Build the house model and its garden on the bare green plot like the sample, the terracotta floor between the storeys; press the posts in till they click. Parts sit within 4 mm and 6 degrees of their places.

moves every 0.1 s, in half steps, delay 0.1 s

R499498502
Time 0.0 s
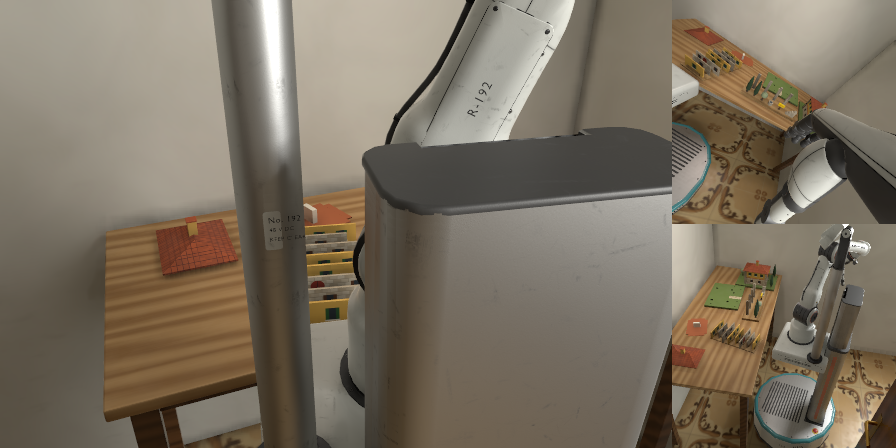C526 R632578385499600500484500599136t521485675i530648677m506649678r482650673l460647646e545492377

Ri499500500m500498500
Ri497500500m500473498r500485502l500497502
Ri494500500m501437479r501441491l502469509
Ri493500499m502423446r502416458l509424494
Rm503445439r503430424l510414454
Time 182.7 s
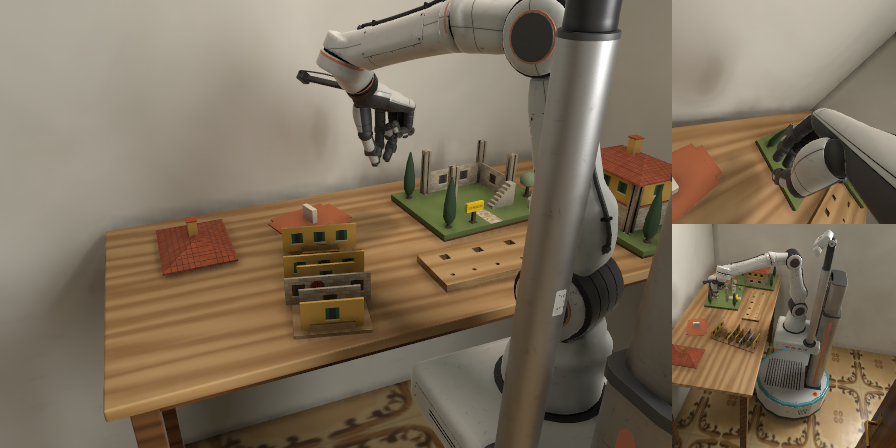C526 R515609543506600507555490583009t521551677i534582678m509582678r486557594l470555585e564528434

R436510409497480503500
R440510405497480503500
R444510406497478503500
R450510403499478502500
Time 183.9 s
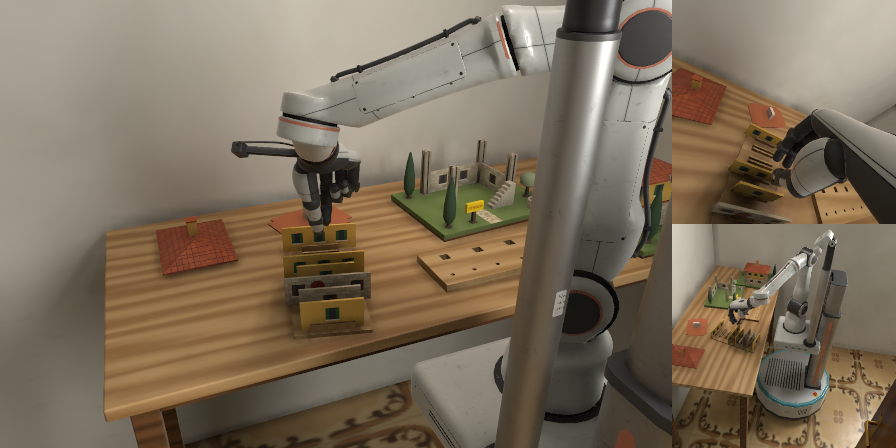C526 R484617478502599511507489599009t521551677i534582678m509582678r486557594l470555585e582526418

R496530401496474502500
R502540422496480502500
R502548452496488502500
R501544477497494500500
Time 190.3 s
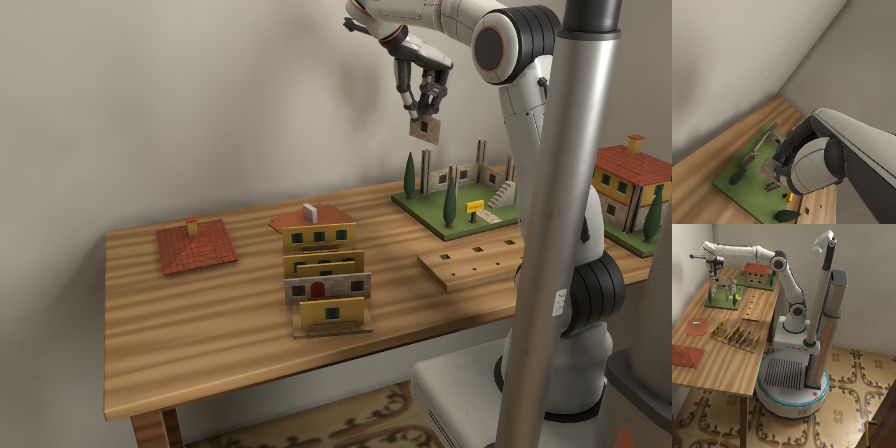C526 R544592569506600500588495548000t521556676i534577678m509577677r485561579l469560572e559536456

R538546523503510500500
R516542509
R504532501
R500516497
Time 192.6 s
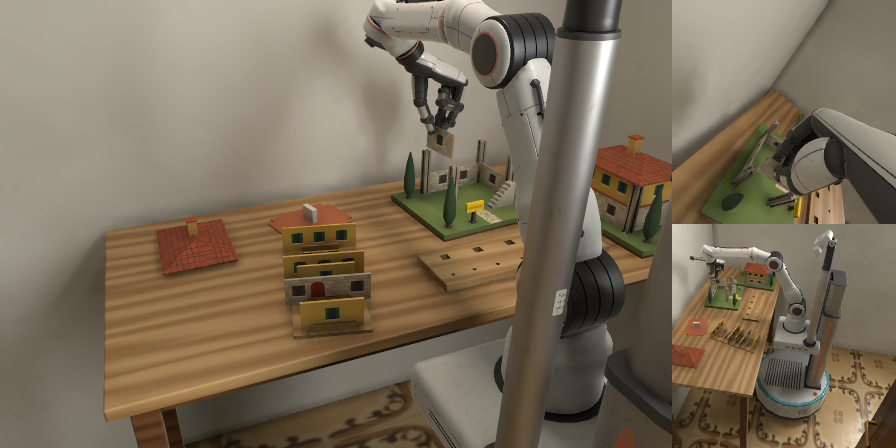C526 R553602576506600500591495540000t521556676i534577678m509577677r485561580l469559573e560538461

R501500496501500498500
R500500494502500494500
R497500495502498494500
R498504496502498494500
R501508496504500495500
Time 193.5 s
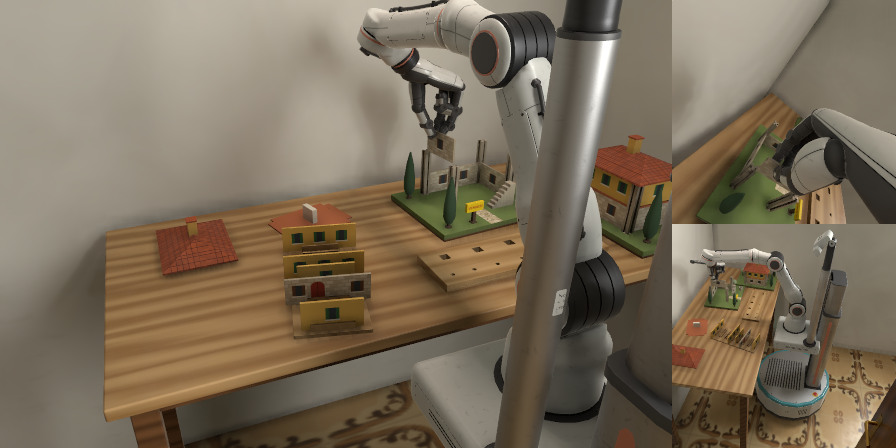C526 R553605575511599503590489541000t521556676i534577678m509577677r485561580l469559573e560537460

R500504500
R501504498
R503506497502500501500
R503504497
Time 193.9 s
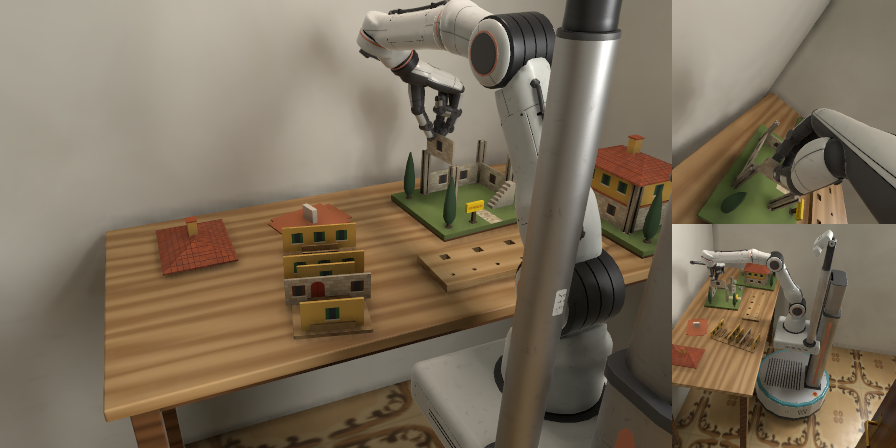C526 R553606575511599503590489541000t521556676i534577678m509577677r485561580l469559573e559538460

R503502497503500500500
hold
R500498497502500501500
hold
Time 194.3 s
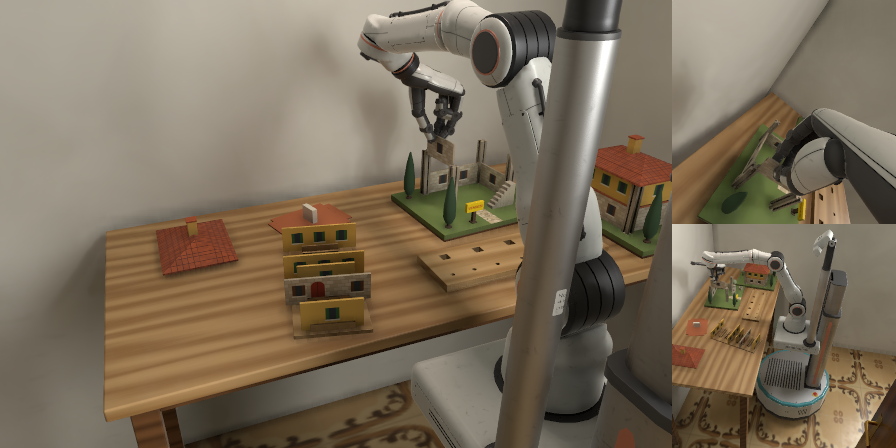C526 R553607575511599505591488541000t521556676i534577678m509577677r485561580l469559573e560537459

hold
R503508497502500501500
R504520495503498503500
R503530497
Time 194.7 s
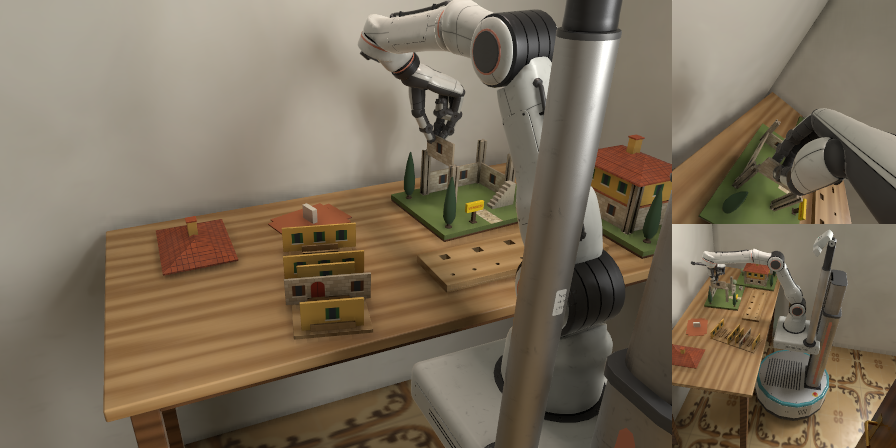C526 R553608575510599505591489541000t521556676i534577678m509577677r485561580l469559573e560537459

R501540498503500500500
R501552498
R501556498
R501556498
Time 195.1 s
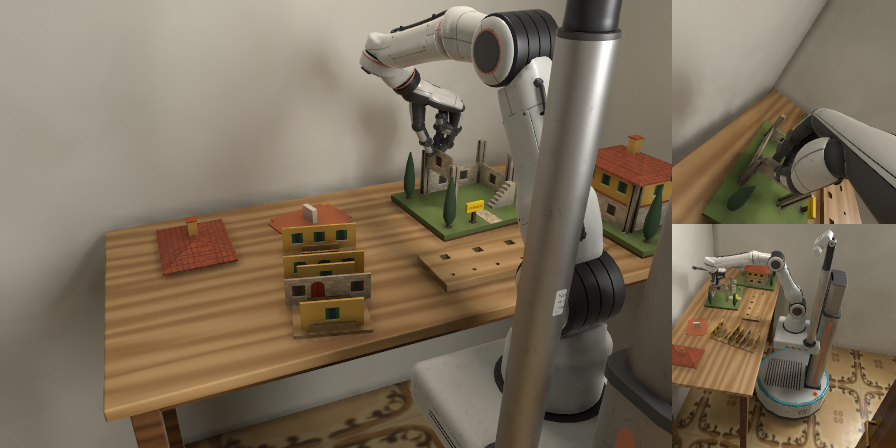C526 R553617575510599507590488541000t521556676i534577678m509577677r485561580l469559573e560537459

R501554498
R501550498
R501544498
R501528498
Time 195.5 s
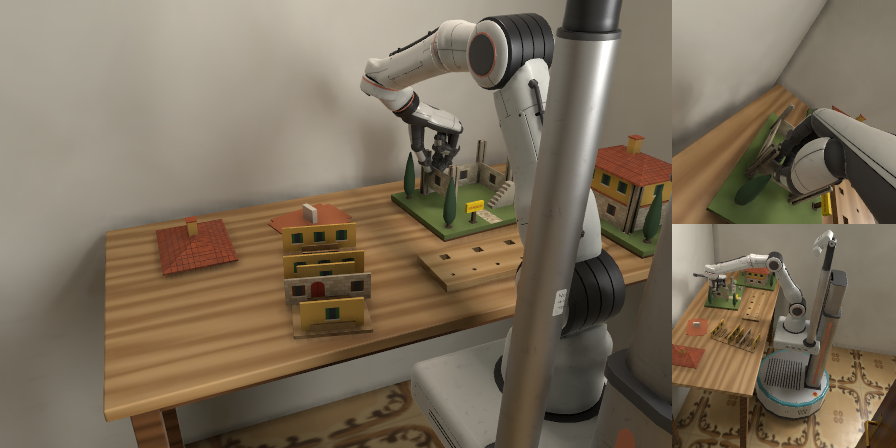C526 R553630575510599507590488541000t521556676i534577678m509577677r485561580l469559573e559538461

R501516498
R501510498
R501506498
hold
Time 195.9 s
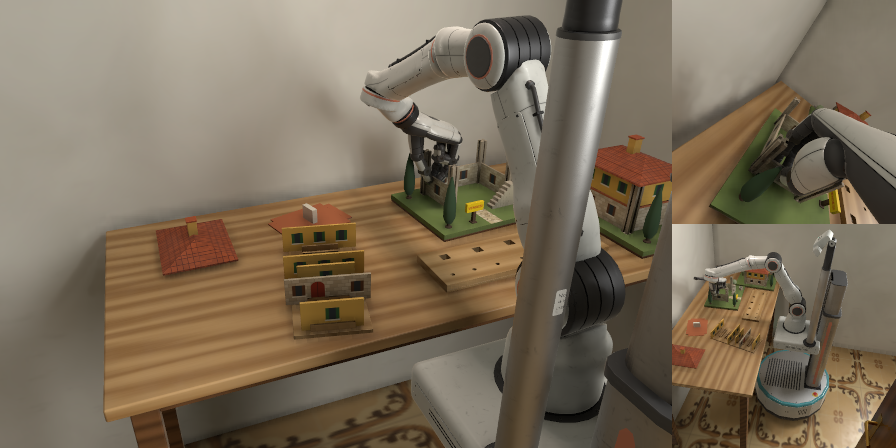C526 R553635575510599507590488541000t521556676i534577678m509577677r485561580l469559573e558539462

R501498498
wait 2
Rt501507498i499497499m500497499l500499501
Rt500501500i500499500m500499500l500500501
Rt500499500i500501500m500501500l500501500
Rt500499500i500502500m500502500l501501500
Rt500498500i500503500m500503500l501500500
hold
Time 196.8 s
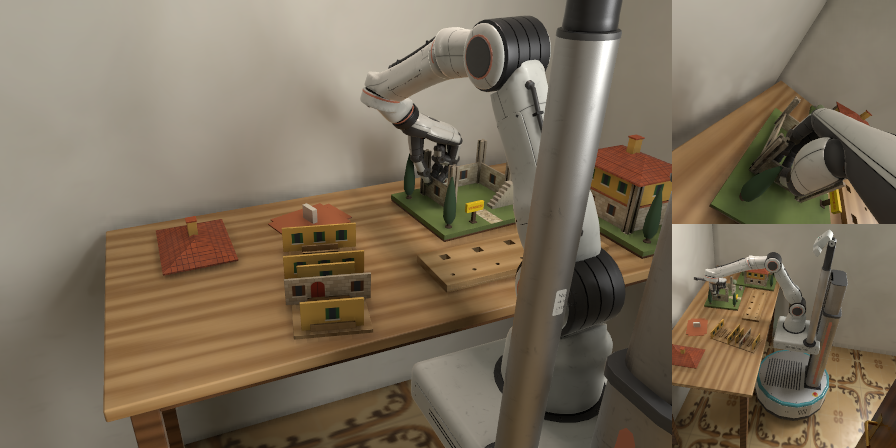C526 R553635575509599507590488541004t521553677i534579678m509579678r485561579l468559573e558539463

hold
Ri500501500m500501500r501497504l501497504
Rt501499500i500501500m500501500r500498504l501499504
Ri500501500m500501500r500497509l502497505
Rm500501500r500499506l501499507
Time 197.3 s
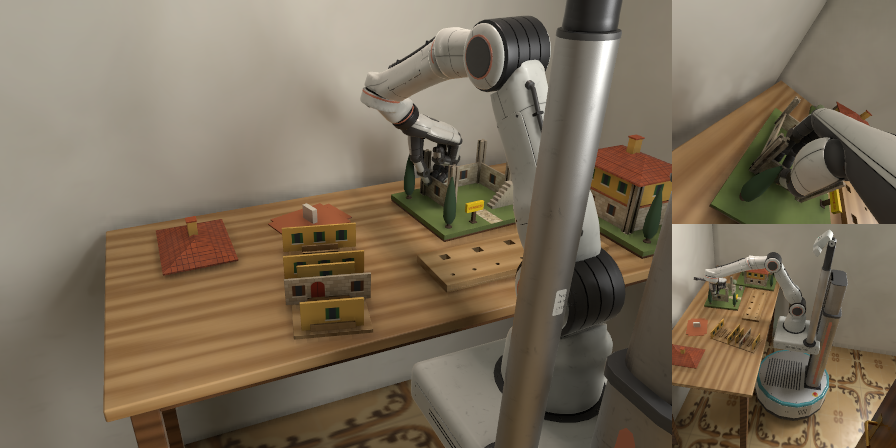C526 R553635575509599507590488541008t521552677i534581678m509581678r486559583l469557576e558539463

hold
Rr500500503
Rr500500503l501500502
R501488498r500500503
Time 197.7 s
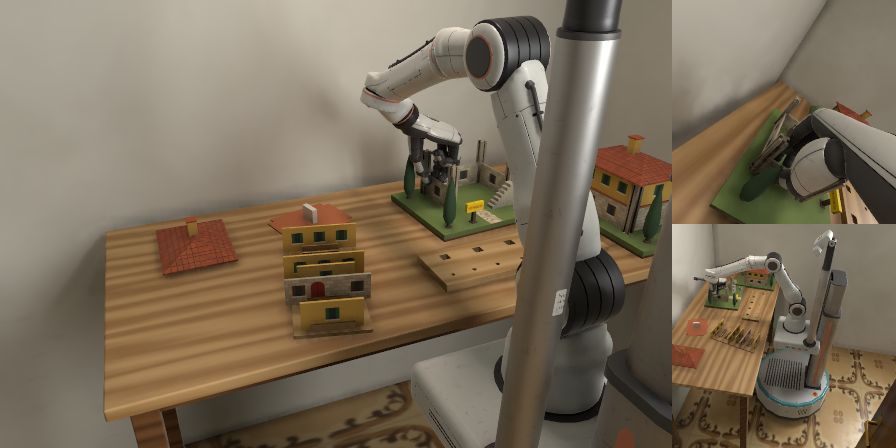C526 R553635575509599507590488541009t521551677i534582678m509582678r486558589l469555583e558539463

R501470498r500500503
R501446498
R503426497r500499502
R497410495499498502500
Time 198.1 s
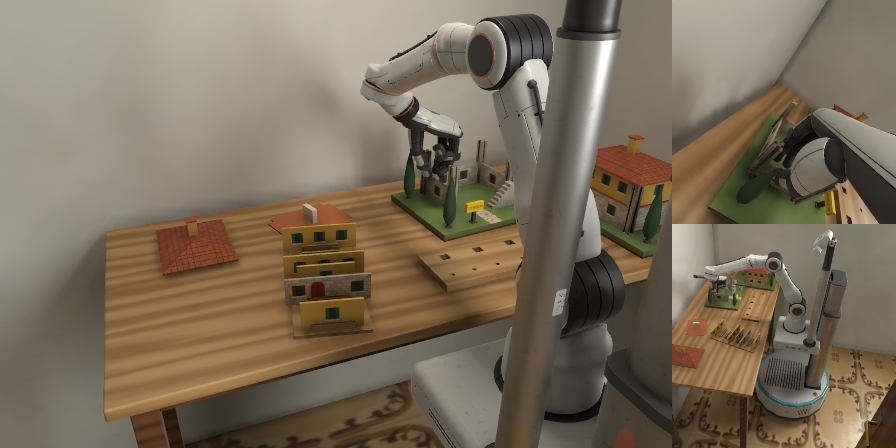C526 R553629575509599507590488541009t521551677i534582678m509582678r486558593l470555584e559538461

R489404488499496502500
R470414476500492500500
R445438457500484500500
R427468441498476499500
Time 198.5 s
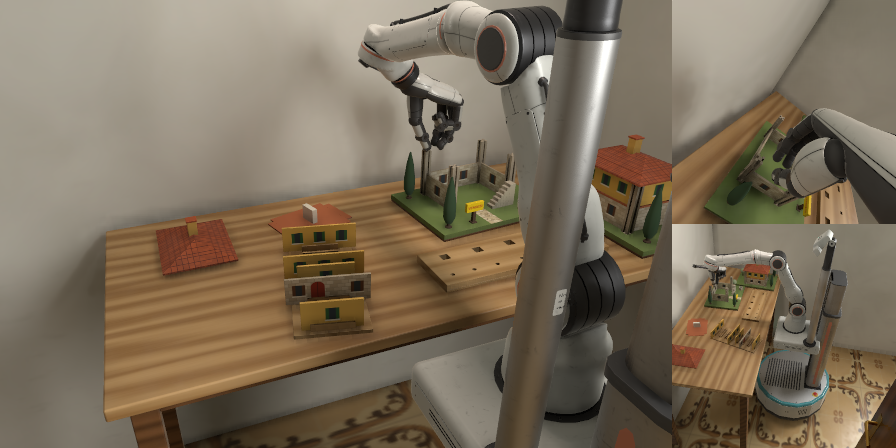C526 R550609572509599507589489544009t521551677i534582678m509582678r486557594l470555584e561535455

R420490433498474499500
R422504429499474502500
R423510424499474502500
R428512424499474502500
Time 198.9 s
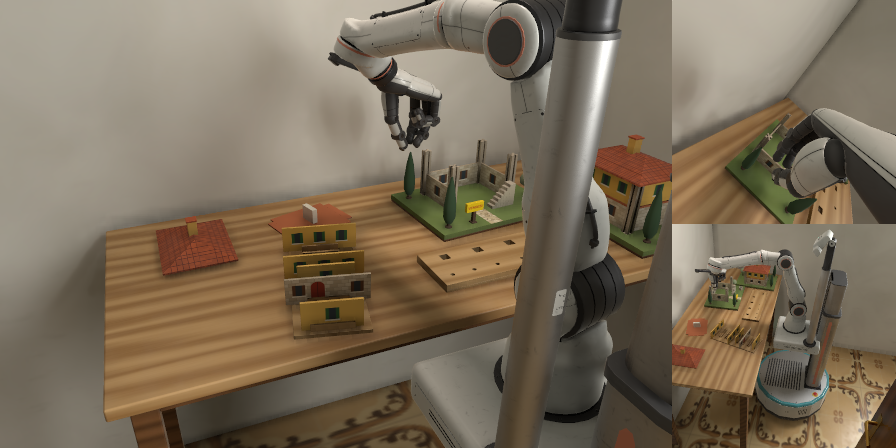C526 R532606558508599509579488560009t521551677i534582678m509582678r486557594l470555584e561530443

R431512421499474502500
R435512416497472503500
R438512413496472502500
R442512415496472502500
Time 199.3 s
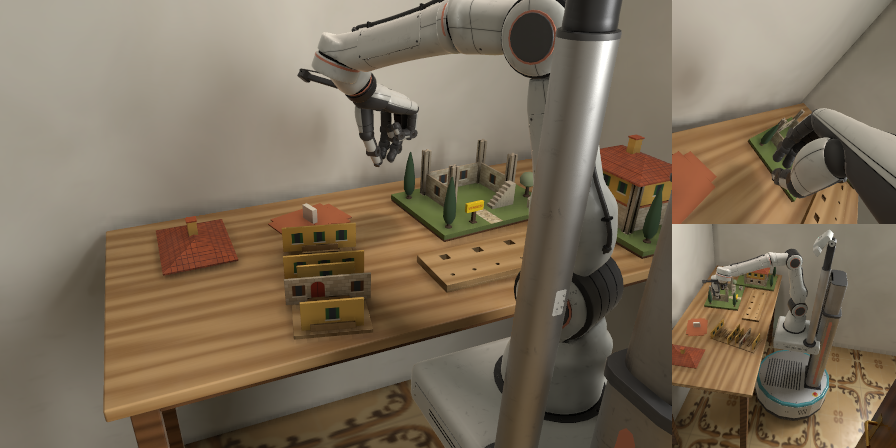C526 R517609541506599510565488575009t521551677i534582678m509582678r486557594l470555584e565527432

R443512410497472503500
R447512409499470502500
R451512407497470500500
R455514405496470502500
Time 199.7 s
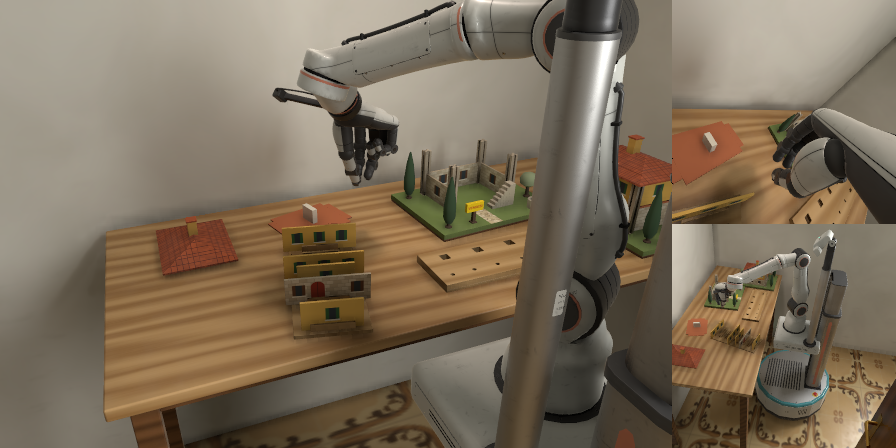C526 R504611522504599511547488587009t521551677i534582678m509582678r486557594l470555584e571526424

R460514403496470502500
R464514402496470502500
R468514400496468502500
R472514398496466502500
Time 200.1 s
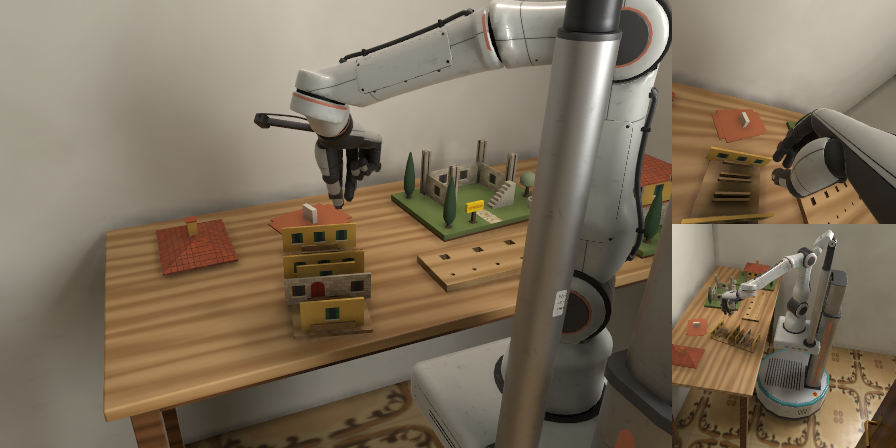C526 R494614501502599511526489596009t521551677i534582678m509582678r486557594l470555584e579525418

R476514400496468502500
R482522402496468502500
R487536412497470500500
R491546431497476500500
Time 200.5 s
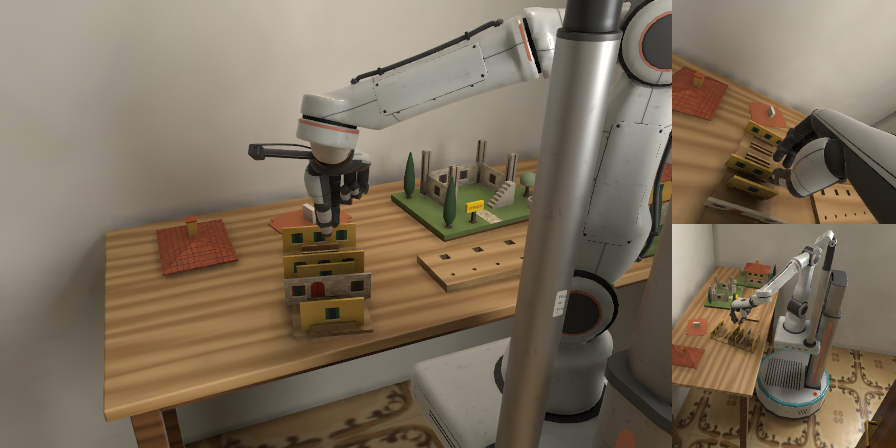C526 R488618478500599511502489599009t521551677i534582678m509582678r486557594l470555584e589526416

R496548459494486500500
R500540482494494500500
R502528494
R503516497
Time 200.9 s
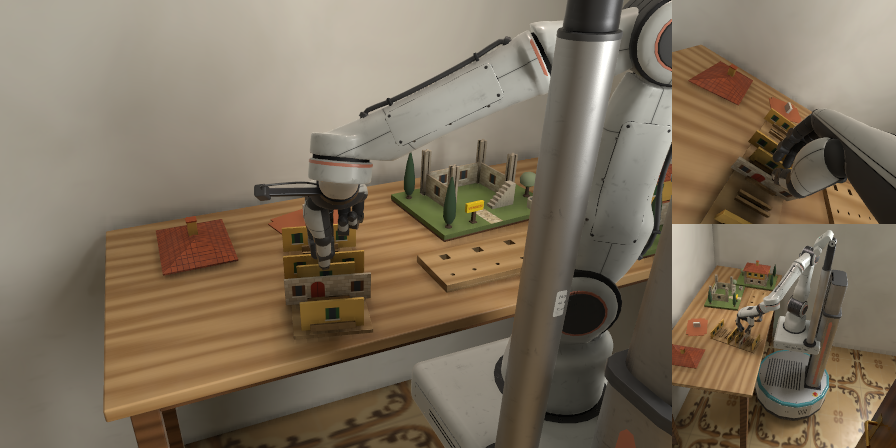C526 R487628468499600510490490599009t521551677i534582678m509582678r486557594l470555584e590526417

R503508500499500502500
R502504501
hold
hold
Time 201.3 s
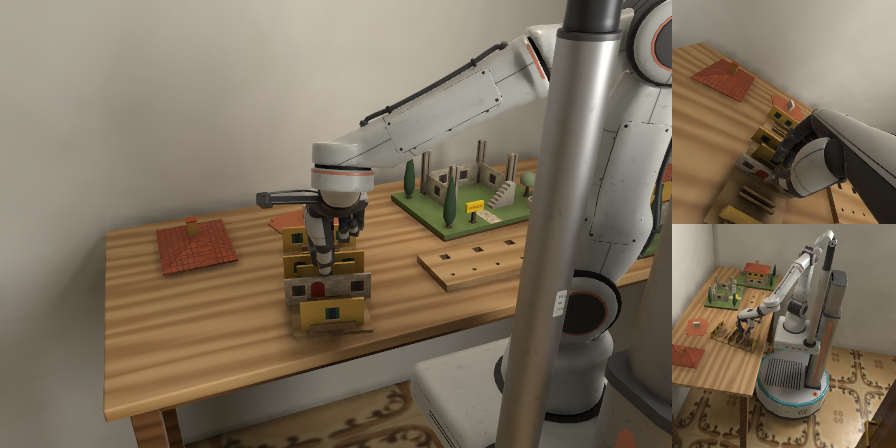C526 R487630467499600509490491599009t521551677i534582678m509582678r486557594l470555584e590526417

hold
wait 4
R500516500
R500530497
R500532497
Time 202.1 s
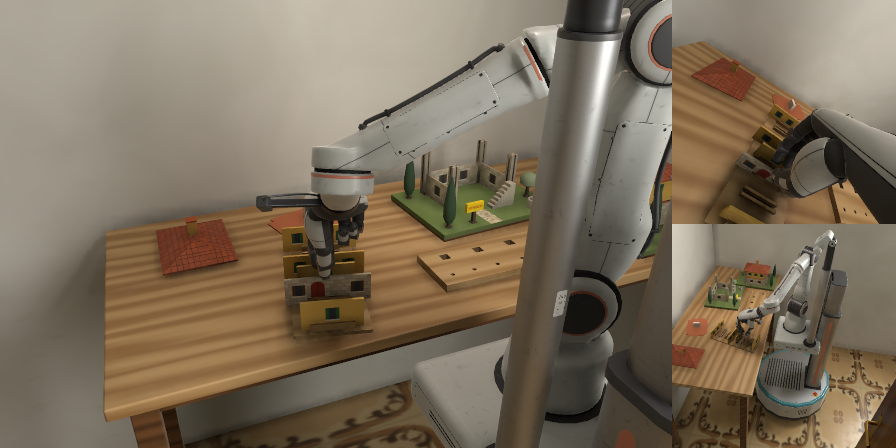C526 R487633467499600509490491599009t521551677i534582678m509582678r486557594l470555584e589526417

R503524500
R503514500500498500500
hold
hold
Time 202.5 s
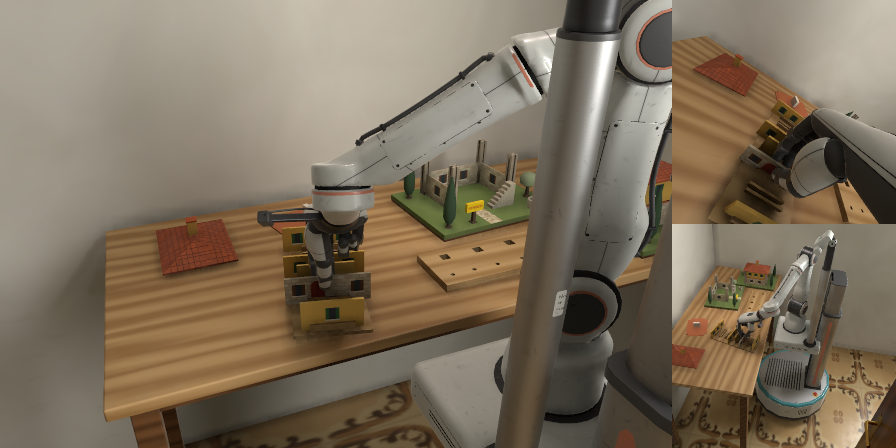C526 R487638467499600509489491599009t521551677i534582678m509582678r486557594l470555584e586526417

R502498501
hold
hold
hold
